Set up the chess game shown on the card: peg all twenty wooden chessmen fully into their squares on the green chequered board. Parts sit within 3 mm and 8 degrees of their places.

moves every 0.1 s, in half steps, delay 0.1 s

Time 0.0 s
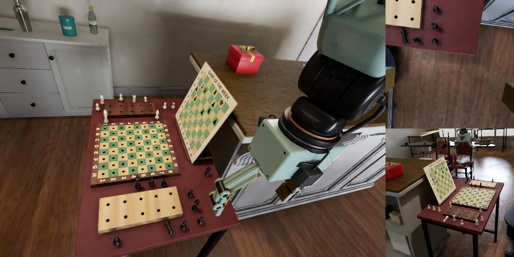C541 R557605308500600500596500527176e497425271

hold
R502500499 B501500500
R502500493 B503500500
R504500489 B506500500
R504500483 B509500500
R506500479 B511500500
R508500475 B513500500
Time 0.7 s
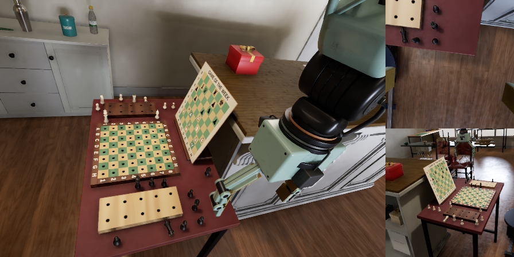C541 R557605308500600500596500527176e497425271

R510500471 B514500500
R510500471 B515501500
R508500472 B515501500
R505498472 B514500500
R508500475 B513500500
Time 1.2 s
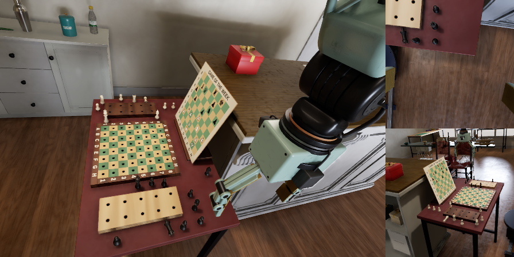C541 R557604308500600501596500527176e496424275

R506500479 B511500500
R504500486 B508500500
R504502492 B505500500
R500500494
hold
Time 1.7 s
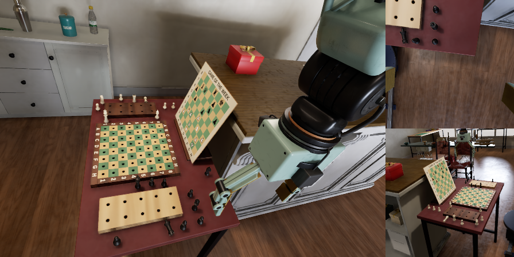C541 R557604308500600500596500527176e496424277

hold
hold
R500500500
hold
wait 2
R495482504500500500460
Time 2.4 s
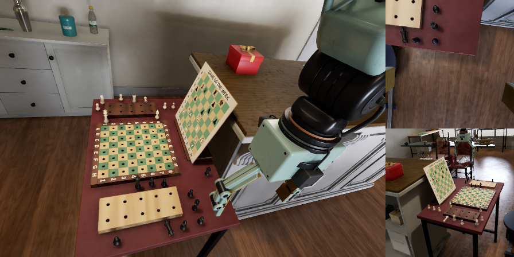C541 R557604308500600500596500527176e496424276

R486466512500502500460
R463460534500504500460
R444470555500508500460
R429484568500508500460
R421494571500508500460
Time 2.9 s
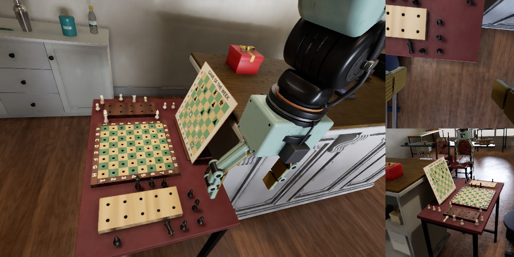C541 R549597316501600500597499523141e488419278

R421500571500510503460
R420500573500510503460
R421500571503510503460
R421500571503508503460
R423500570503508503460
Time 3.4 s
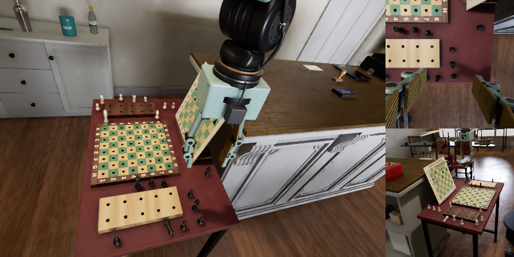C541 R528597335501600499599499514077e476417289

R423502573503510503461
R421500571503510503500
R421500571503510503500
R423500570503508503500
R429500565503508503500
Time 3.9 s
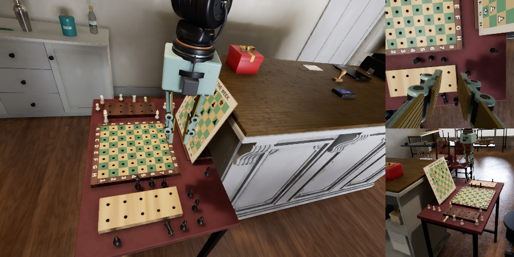C541 R508597354502600499600499505030e464416300

R446502551503506503500
R463502534503504503500
R483500517
hold
hold
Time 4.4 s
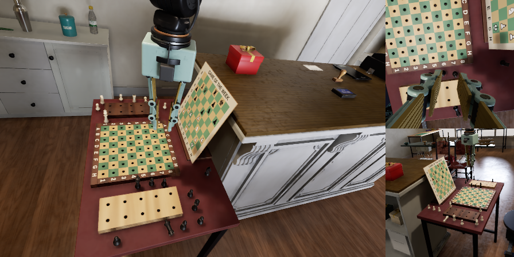C541 R497597364501600499600499501030e457417307

hold
R500502500
R500508500e503508500
R500520500e502520499
R500532500e502534499
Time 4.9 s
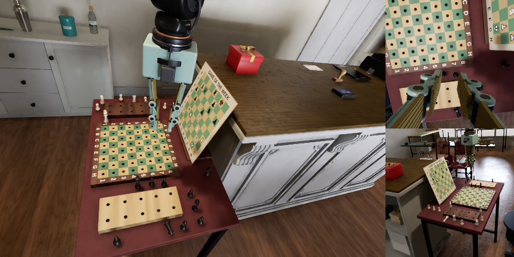C541 R497599364500600500600500501030e458419307

R500544500e503542500
R500554500e505548506
R500550500e504546505
R500542500e501542502
R500538500e500540497
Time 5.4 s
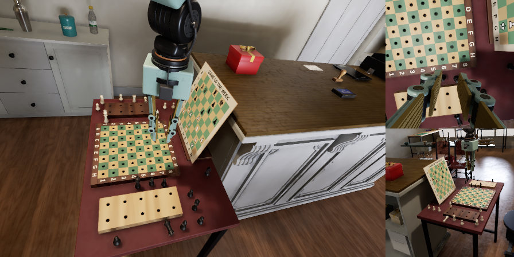C541 R497611364500600500600500501031e458430308

R500542500e500542497
R500544500e502544499
R500540500e500542497
R500542500e500542500
R500542500e501542502
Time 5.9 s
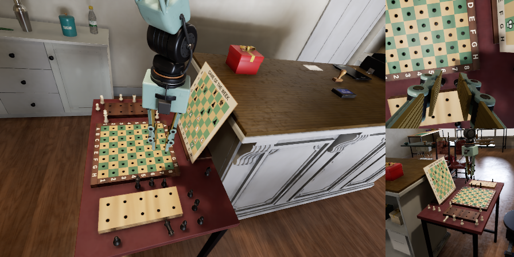C541 R497621364500600500600500501030e458439307

R500540500e500540500
R500538500e500540497
R500538500e499540496
R500530500e496538493
R500518500e496524493
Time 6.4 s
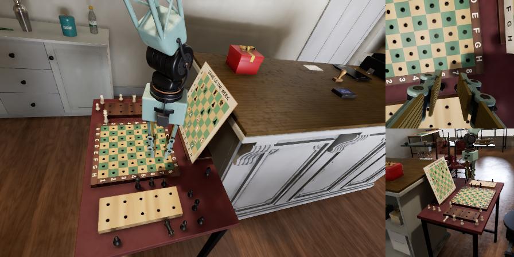C541 R497632364500600500600500501030e458452307

hold
hold
R500502500
hold
hold
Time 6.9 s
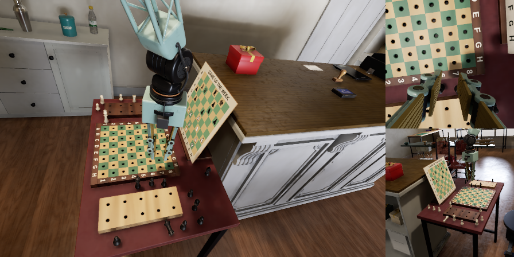C541 R497633364500600500600500501031e457453306

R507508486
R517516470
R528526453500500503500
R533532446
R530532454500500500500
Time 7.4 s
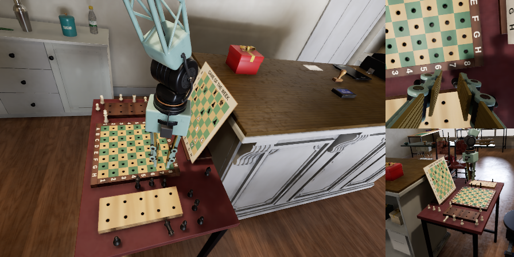C541 R501637357499600500600501501030e461454305

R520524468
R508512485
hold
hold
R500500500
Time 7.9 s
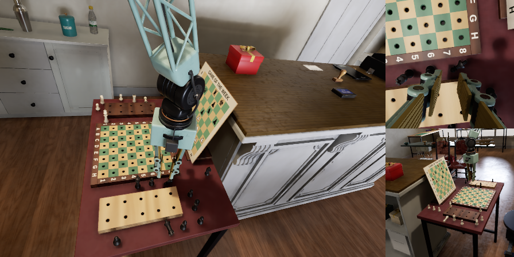C541 R505641351499600500600501501031e466455304

hold
R501502502500496500520
R505506503500488500500
R509512505500478500500
R512518508500468500500
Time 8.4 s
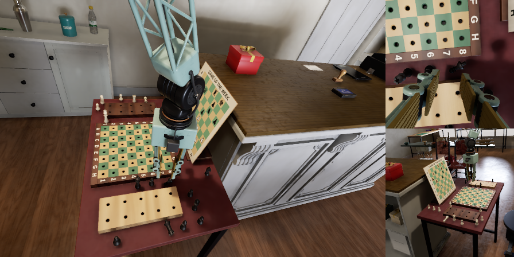C541 R506642352500600500599500510051e467457305

R513524510500464500500
R515528511500462500500
R513526510502466499500
R511522507502476499500
R505514503502486499500
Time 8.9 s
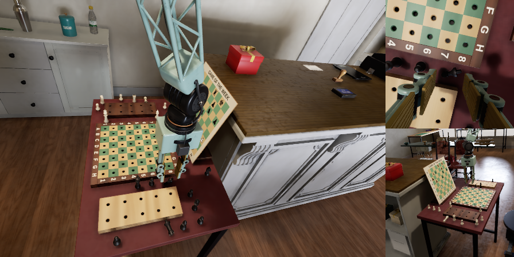C541 R509649354499600500592501539050e472462309

R501506502
hold
R500500500
hold
R500510500
R500526497500504500500
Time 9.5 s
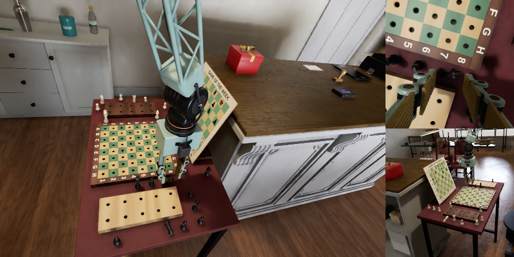C541 R510650354500600500591500542050e473462310

R500536497
R499532498
R500524500
R500522500
R500518500
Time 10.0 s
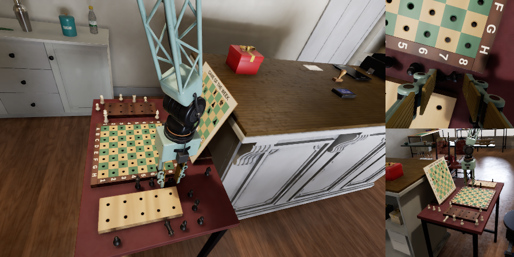C541 R510657354500600500592500540050e476467314

hold
R500500500
R500498500500500500488
R500500500
hold
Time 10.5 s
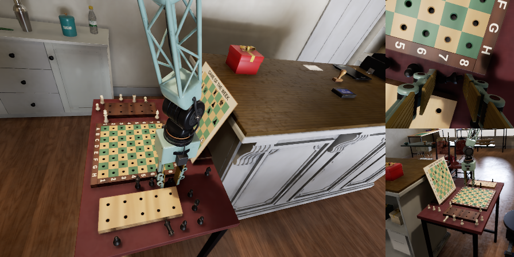C541 R510659354500600500592500540050e477468315

hold
hold
hold
R500496500500500500496
R500480500
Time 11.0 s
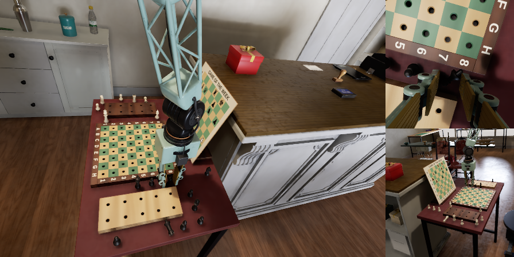C541 R510659354500600500592500540035e477468315

R500462503500504500500
R496456511500514500500
R493462519500526500500
R492472525498534501500
R491482526498536501500
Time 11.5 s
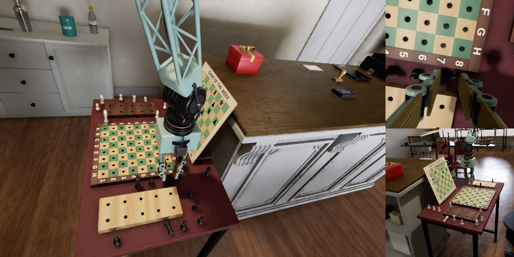C541 R509650357500600500596500528034e472463311

R492490528500536500500
R490492529500538500500
R490496529500538500500
R492500528500536500500
R491498526500536500500
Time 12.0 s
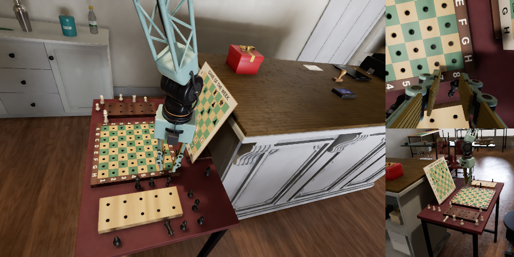C541 R506647365500600499600500490034e468463315

R492498528500538500500
R490502529501538502500
R492502528503536500500
R492500528502536499500
R489498527500538500500
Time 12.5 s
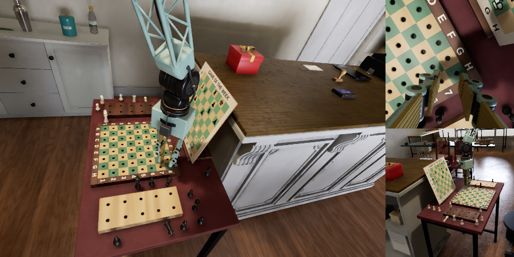C541 R504647371500600500592500460034e467465318

R489500527500538500500
R492500528503536500500
R492500528503534500500
R492500525500532500500
R493500519500526500500
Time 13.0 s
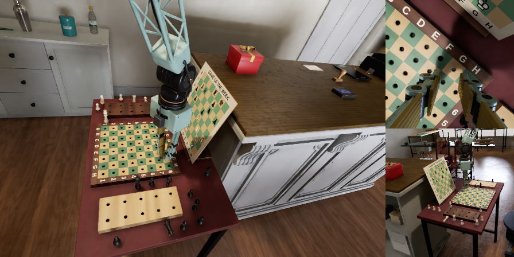C541 R501647379500600499571500430034e464467322

R496500514500518500500
R498500507
R500500503501502502500
hold
R502500499
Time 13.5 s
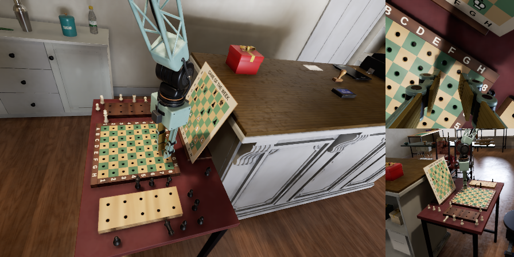C541 R501647381499600500565500424034e464467323

R499502498502498499503
R500502494502492499503
R503500487500486500503
R508500478500476500500
R511502473500468500500
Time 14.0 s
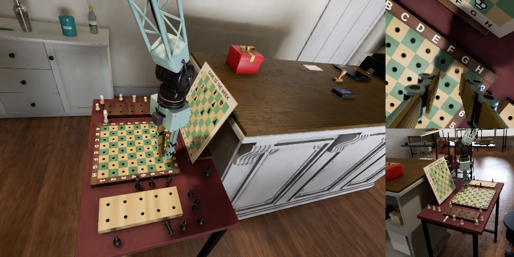C541 R501647379500600500570500429038e464467322

R511504470500462500500
R511504470500462500500
R510502468500462500500
R510502468499462498500
R510502468499462498500
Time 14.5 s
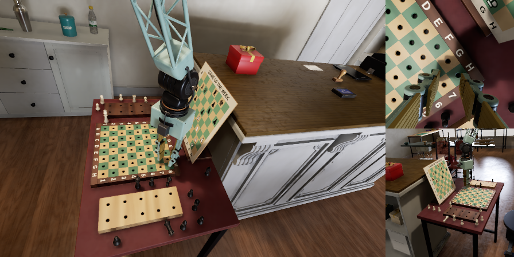C541 R504648370500600501592500460037e467465317

R511502470497462500500
R510502468498464501500
R510504468498464501500
R510502468500462500500
R511504470499462498500
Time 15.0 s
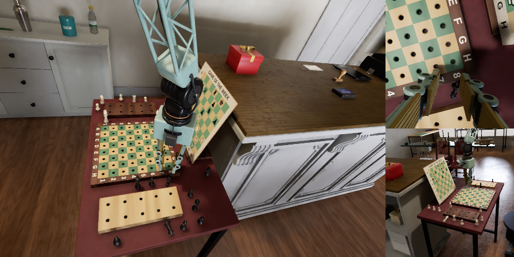C541 R507649362499600501600501494038e470463313

R511504470499464498500
R510502471499468498500
R508500478500474500500
R504502486498482501500
R504502492
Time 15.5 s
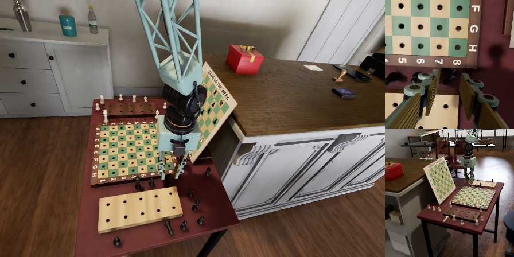C541 R509649356499600501598500521037e472462310

R500500497499498498500
hold
hold
R501518502500498500500
R501534502
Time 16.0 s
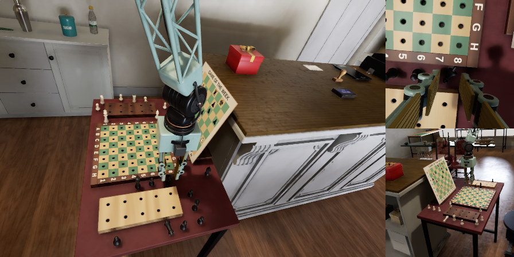C541 R509650355500600500597500523038e472463311

R500540500
R499530498
R500522500
R501520502
R500512500
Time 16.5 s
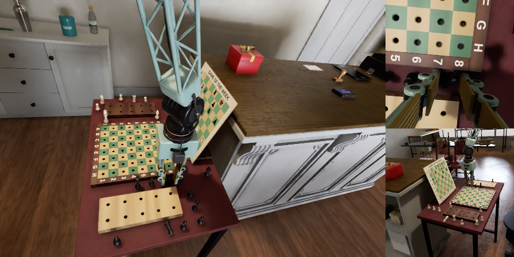C541 R509659355500600500597500523038e476468315

hold
hold
R500498500500498500479
hold
R500500500500500500500
hold
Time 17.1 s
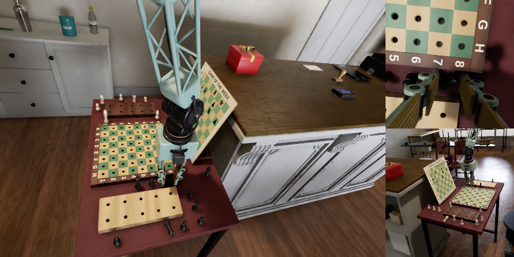C541 R509659355500600500597500524034e476468315

hold
hold
R500496500500500500492
R500480500
R500462503
